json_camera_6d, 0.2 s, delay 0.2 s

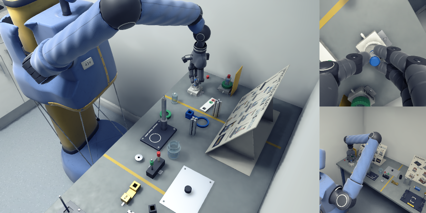R 185 -132 1316, 0 72 70, -23 -68 70, 6, tips 0 -16 177, 15 10 178, -15 14 178. Base. Camera 899, -1 -72 -70
{"arm": {"position": [0.185, -0.132, 1.316], "rotation": [-0.974, 0.161, -0.160, -0.227, -0.680, 0.697], "gripper": 0.006, "thumb": [0.000, -0.016, 0.177], "index": [0.015, 0.010, 0.178], "middle": [-0.015, 0.014, 0.178]}, "base": [0.000, 0.000, 0.000]}

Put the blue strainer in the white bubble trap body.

{"arm": {"position": [0.185, -0.123, 1.324], "rotation": [-0.974, 0.162, -0.159, -0.227, -0.680, 0.698], "gripper": 0.000, "thumb": [0.000, -0.012, 0.176], "index": [0.015, 0.009, 0.178], "middle": [-0.015, 0.009, 0.176]}, "base": [0.000, 0.000, 0.000]}
